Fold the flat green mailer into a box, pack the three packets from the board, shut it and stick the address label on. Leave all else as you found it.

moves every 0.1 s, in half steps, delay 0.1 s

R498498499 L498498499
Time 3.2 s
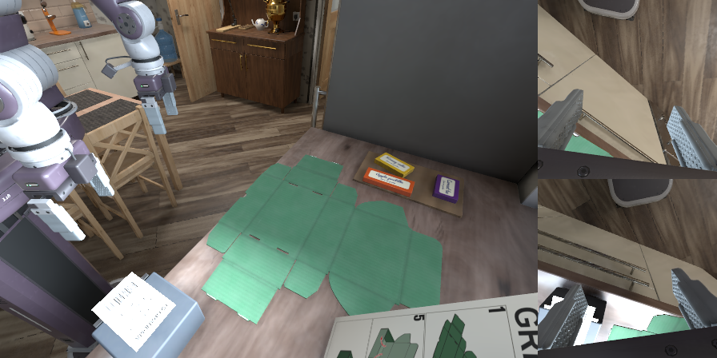C541 R417585327500600500499500600094e376472317 L430578401501600499500501600094e380473404

R498494499 L498494499
R498482499e500484500 L498482499e500484500
R498466499e500466500 L498466499e500466500
R498452499e498454499 L498450499e498454499
R498446501e492452498 L496446499e494452500
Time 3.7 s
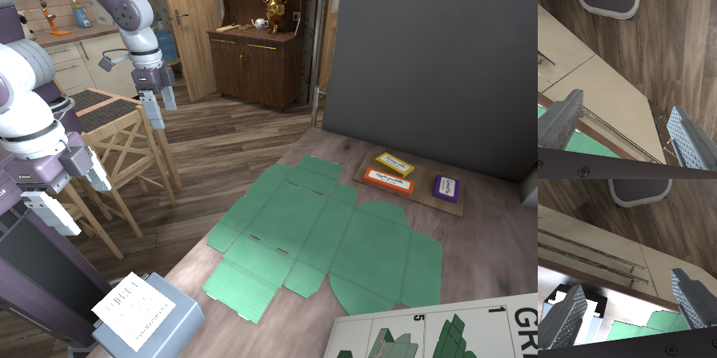C541 R418580327500600500499500600094e376469317 L430574401501600499500501600094e380470404

R498448501e494454498 L496448499e494454500
R496454499e500456500 L498454501e500456500
R496456499e500456500 L498456501e500456500
R498456499e500456500 L498456499e500456500
R498456499e502458501 L498456499e500458500
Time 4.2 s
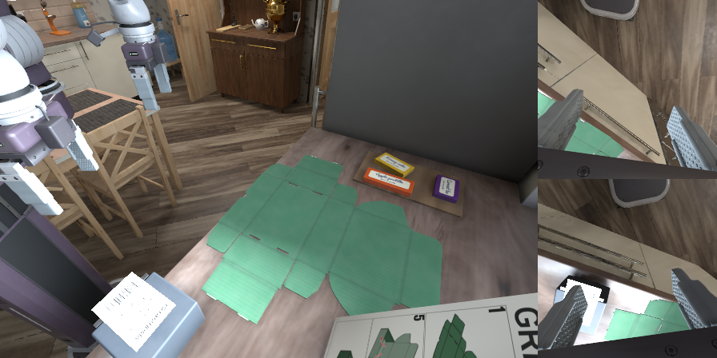C541 R417568327500600500499500600094e375457317 L429562401501600499500501600094e379458404

R498464499e508460502 L498464499e506460500
R498478499e511472503 L498478499e508470500
hold
hold
hold
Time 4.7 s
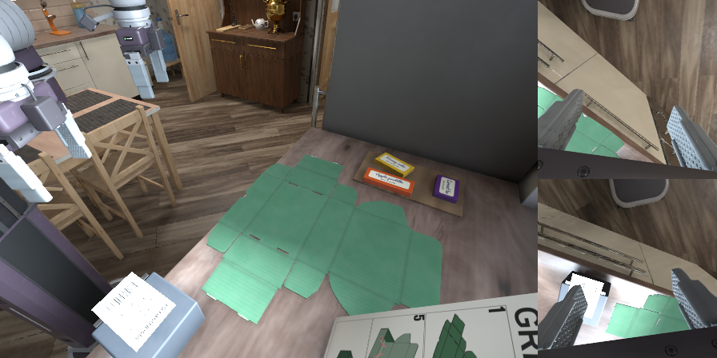C541 R417561327500600500499500600094e377448317 L430555401501600499500501600094e380449404

hold
hold
B501502498
B505508493
B511516487
B516523480
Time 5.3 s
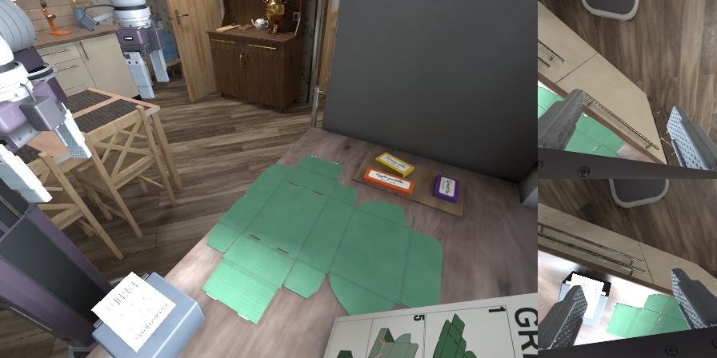C541 R417561327500600500500500600094e377449318 L430555401501600500500500600094e381450405

B521531473
B526537467
R503500505 B531543462
B535549457
B537553454
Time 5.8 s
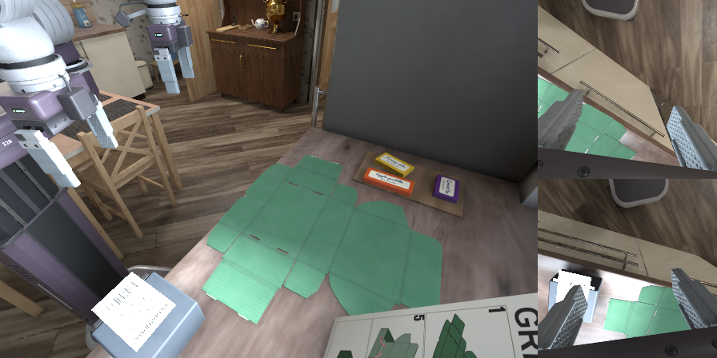C541 R426561336500600500510500599094e385449331 L446555408501600499511501599094e398450417

B540555451
B542557449
B542559448
B542559447
B542557449
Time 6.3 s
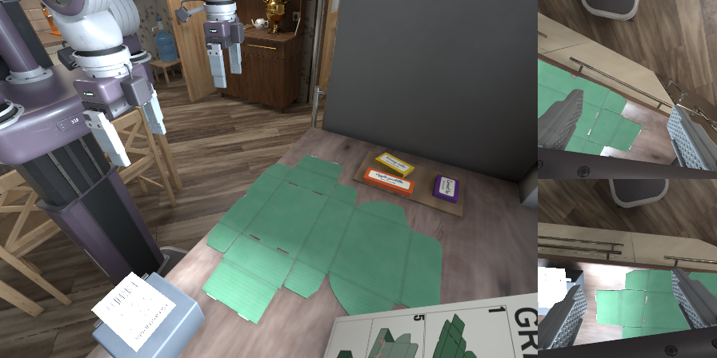C541 R441561347500600500526500597094e401449350 L472555415501600499526501597094e429450433

B540555451
B537552454
B534549457
B531544462
B526537467
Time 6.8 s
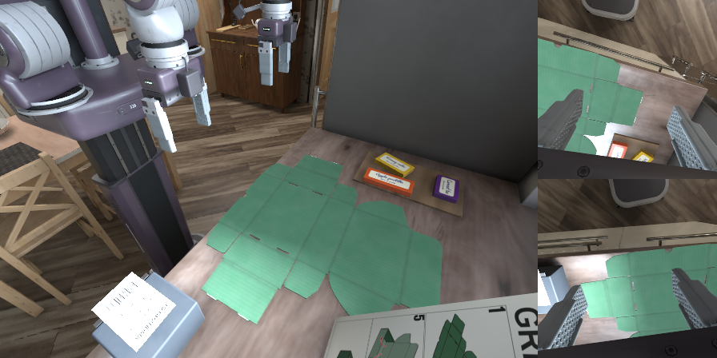C541 R461561357500600500544500590094e420449366 L505555418500600499544501590094e461450443

B521530473
B516523480
B511515487
B505507494
hold
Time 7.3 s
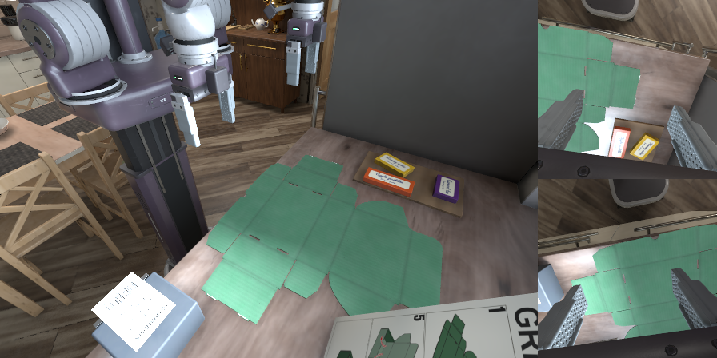C541 R471561361500600500552500586094e430448373 L520555417500600499552501585094e478449445

hold
hold
hold
hold
hold
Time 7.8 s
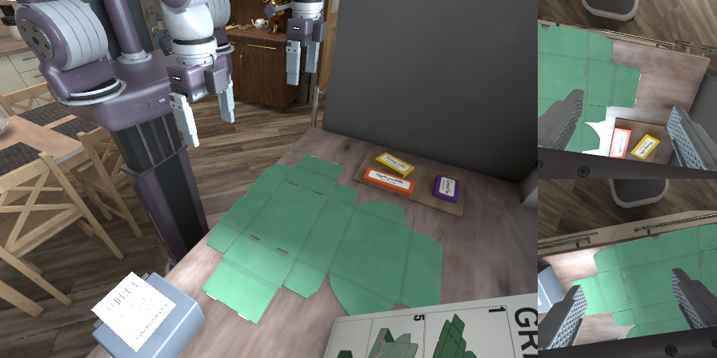C541 R471561360500600500552500585094e431449373 L520555417500600499552501585094e479450445

hold
R496498501
hold
hold
R518524468498500499487 L520528489498500499487
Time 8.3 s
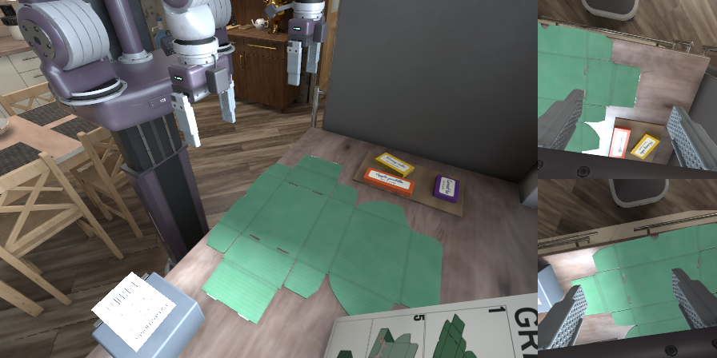C541 R471561360500600500552500585094e431448373 L520555417500600499552501585094e479449445

R536548436499500498473 L542556479499500498473
R547562416499498498500 L554572473499498498500
R549562415499498498487 L555572471499498498487
R545562415497498495500 L552570472499498496500
R542560419495500494486 L549568475497500495486
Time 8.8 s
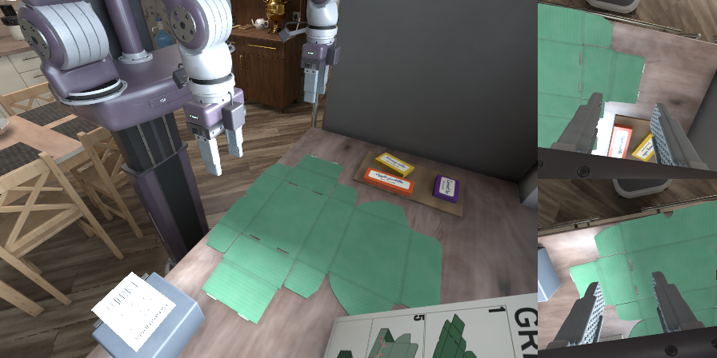C541 R480573345501600500551499586054e444457362 L530568412501600499551501586054e492458438

R541558420495500494500 L546568479497500495500
R543558419495498496487 L549570477497498495487
R544560417495498496500 L552570474497498495500
R545562415495498494486 L554570473497498495486
R544560417 L552570474497500495500
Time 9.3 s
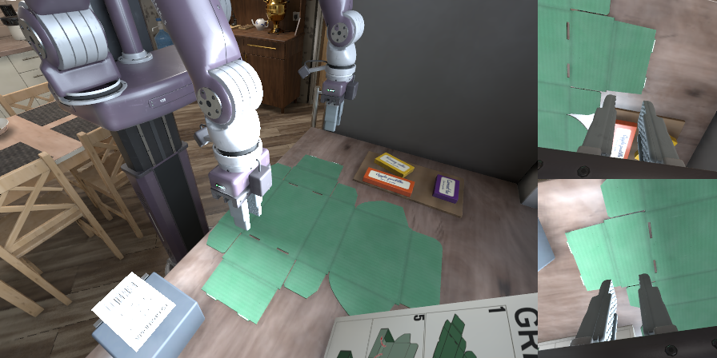C541 R490587326503600498550500586027e456474347 L542585405503600498550500586027e506474429

R544558417497500495487 L551570476497500495487
R543560419495500494500 L551570476497498495500
R542556425 L547564477497498495500
R527536452 L529540486
L511514497
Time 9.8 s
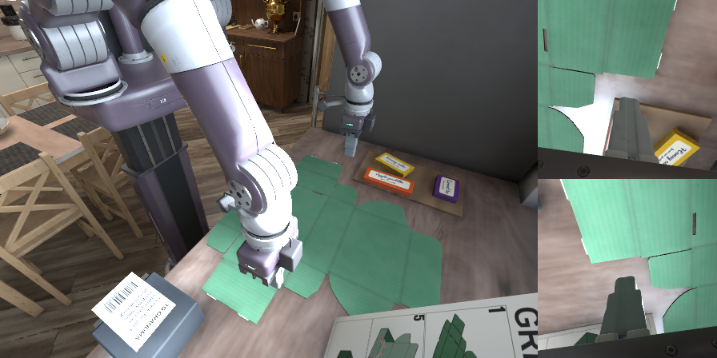C541 R501603305506600497550499587000e462495334 L556603398506600496549500587000e516494423

hold
L496496505499500498500
hold
hold
R503522497 L495520488
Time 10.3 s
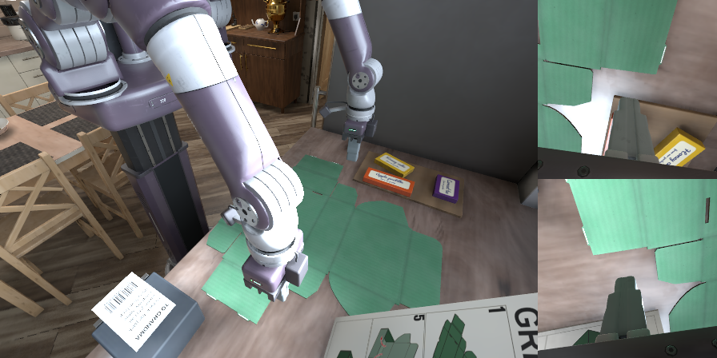C541 R504606301507600496550500587000e463498333 L558606397507600496549500587000e517496423

R504546495 L487540479
R502558494 L480550475
R501552496 L482546476
R500540500 L487538488
R497530503 L492528498
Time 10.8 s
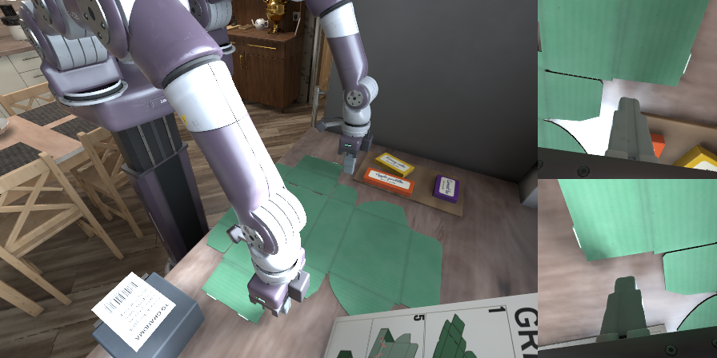C541 R505617299507600496550500587000e464508331 L556616392507600496549500587000e517504419

R496522505 L494522505
R494518505 L497518503
R497510503
hold
L499504502
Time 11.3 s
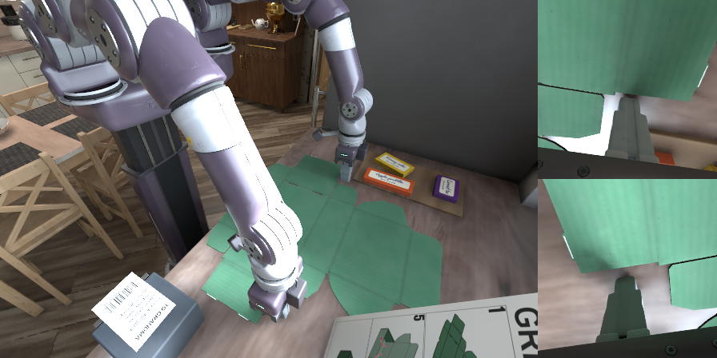C541 R504622299507600496550500587000e465512331 L555621392507600496549500587000e517508418

hold
R495506503
R487504509 L495502503
R473502513 L490502505
R457500512499502498500 L488502507
R446500505496504493500 L479500506501500498500
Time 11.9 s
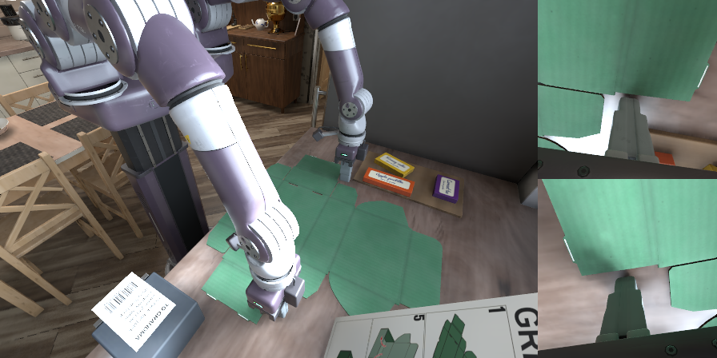C541 R504622300508600495550500587000e464511331 L555621392507600496549500587000e517508418

R440500498494504492500 L459500496496504493500
R445500496496504493500 L445498483491508487500
R463500497 L457498483493506489500
L480500490497504495500
R498502499500500500500
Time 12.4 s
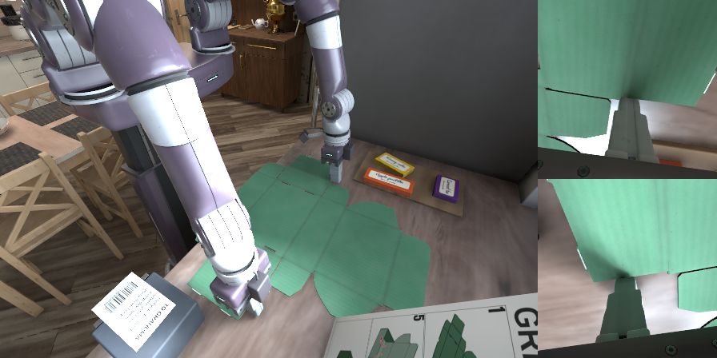C541 R492622300515599491553500585000e458504329 L547621390514599491552500585000e513504416

hold
hold
R501474498495484503510 L501480498501500502511
R503448497493470504517 L501460496501498504521
R503436505491462503500 L497454491501498504500
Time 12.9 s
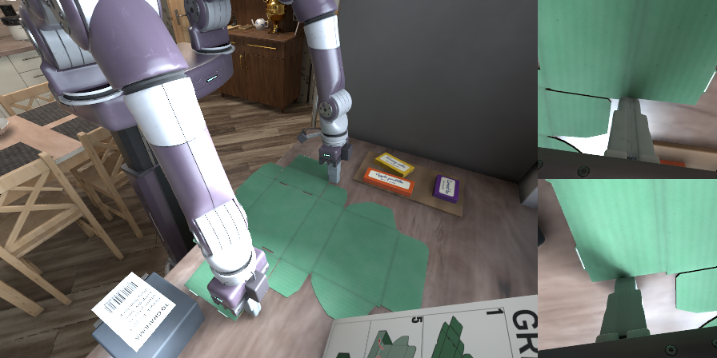C541 R491621300514599491549501587006e458503329 L546620390514599492553500585011e512503416

R497446518493462504509 L486464490503500505511
R489462536493460504500 L474478484503500505500
R484480554493462504508 L465490479503500505511
R481490561493462504500 L462498474503500505500
R480494565493462504509 L461500471503500505510
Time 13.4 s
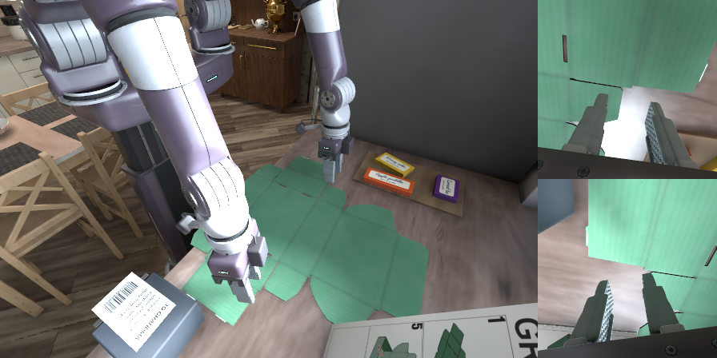C541 R490609306515598488517509598034e457491334 L542613385510599493553500585043e509497414

R478494564494460505500 L459500471503500505500
R478494564495462503508 L458500473503500505511
R478494566495462503500 L456500472503500505500
R480496567495462503509 L459500471503500505511
R480496567495460503500 L459500471
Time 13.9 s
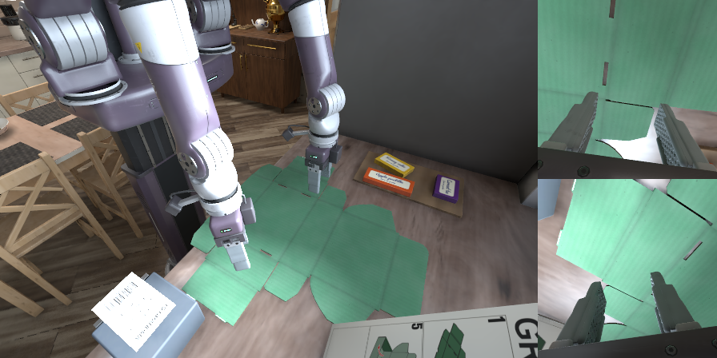C541 R485608322516598488482515597051e457485342 L531613378506600496553500585064e503497408

R480494567495460503508 L458500473501500504510
R479494569495460503500 L456500472503500505500
R479494569495462503509 L458500473503500505508
R480494567495462503500 L463504476503500505500
R478496566495462503508 L468512480
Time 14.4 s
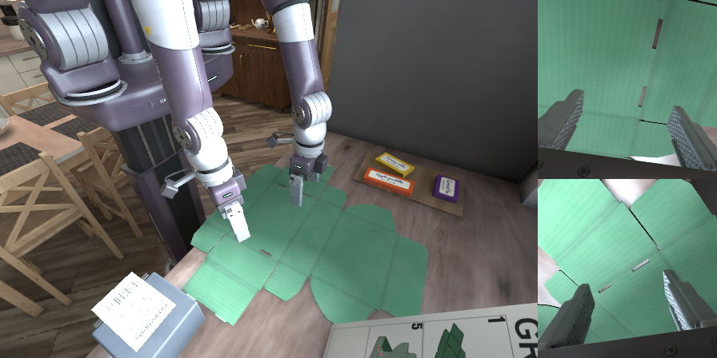C541 R480607339518598489449519584077e458482352 L521614370502600499552500585093e497499402

R480496565495462503500 L481526488
R480494565493462502509 L491536495499500502500
R480494565493462502500 L498534501
R479494563493464504500 L499526504
R486496540495476503500 L499512504
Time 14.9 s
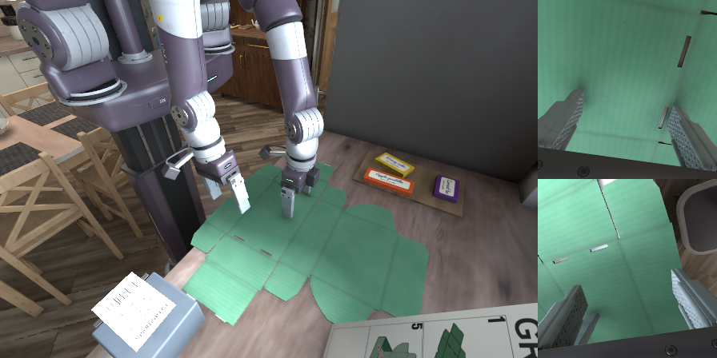C541 R475606355519597489423522560094e460480363 L516620367500600500552500585093e496505399

hold
hold
hold
R498538499 L497512503
R497574495 L499514504
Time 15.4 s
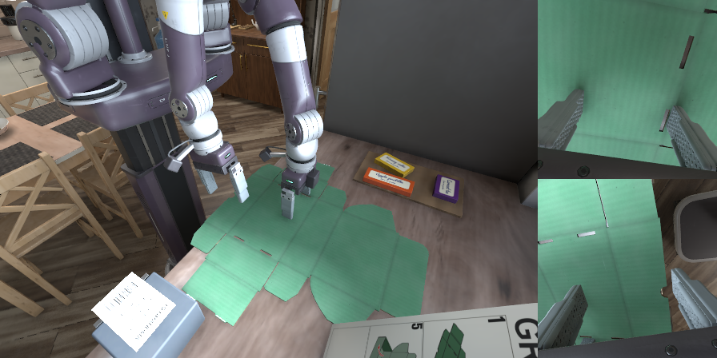C541 R473606360519597489417522551094e461480367 L516621367500600499552501585093e496506399

R501586490498498499500 L499516504
R506572487
R512540489 L497516503
R516506490500500500500 L494516505
R516480490 L494516506
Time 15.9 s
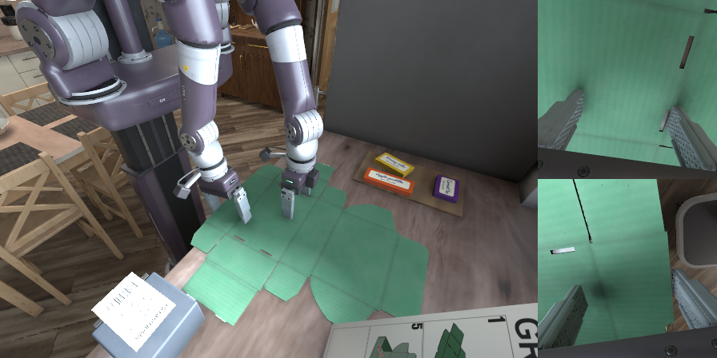C541 R474623358519597489416523550094e468498363 L516621367500600499552501585093e496506399

R518464489 L491516508
R525454487 L491516508
R532450485
R541448481502502494500
R549450477504502493500
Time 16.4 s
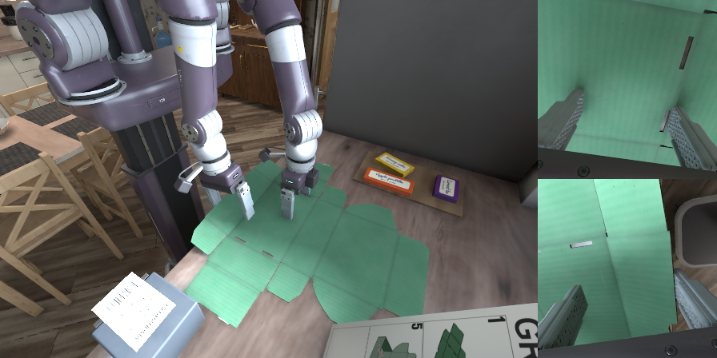C541 R476615356517598489415520549094e465489362 L516621366501600499552501586093e496506399

R557458471
R557468471501500496476
R537492480504502507500
R512514493509502519460
R488520507508502521480
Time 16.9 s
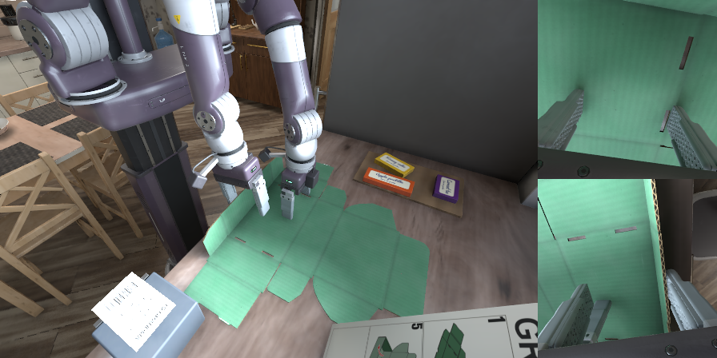C541 R487606350516598494415517550070e463482359 L516621366501600499552501586093e496506399

R471516518507502519474
R462514522504500514500
R467510519503500509471 L491510508
R479506513 L491478501
L494444498501500502500
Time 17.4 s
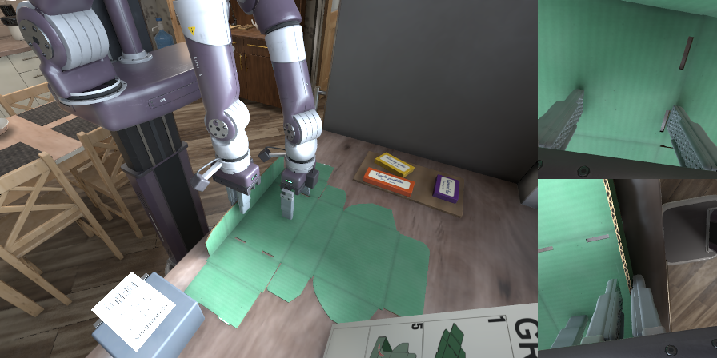C541 R480610354500600500414500551003e465485359 L516621366501600499552501586093e496506399

R495502503 L512428495494498500500
L528442511491498503500
R500502508499500502500 L551462524484500505500
R505502512501498502500 L567480535479500506500
L575490544475500507500
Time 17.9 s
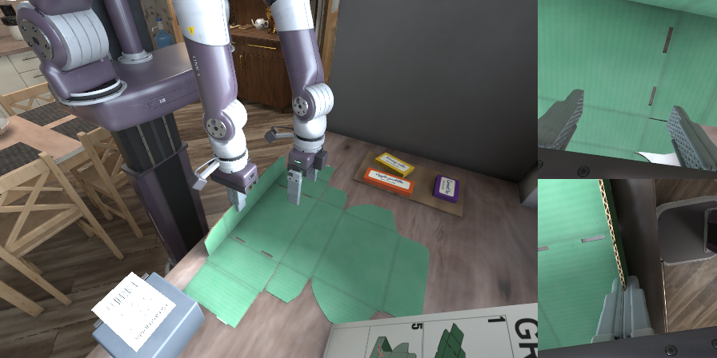C541 R480610355501600500414501551002e465485360 L521608368498600493551507586093e498495405

L578490545475500507500
L578490545475500505500
L569490540477500506500
L542494525484500504500
hold
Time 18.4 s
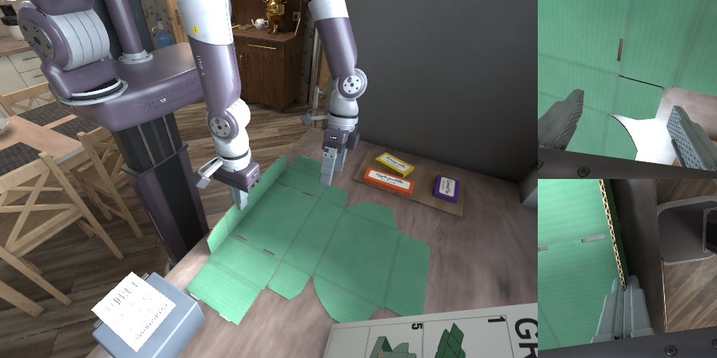C541 R481610356500600500413500550002e466485361 L541606378492596472550529582093e512496420

R498502501
L496498499
hold
hold
hold
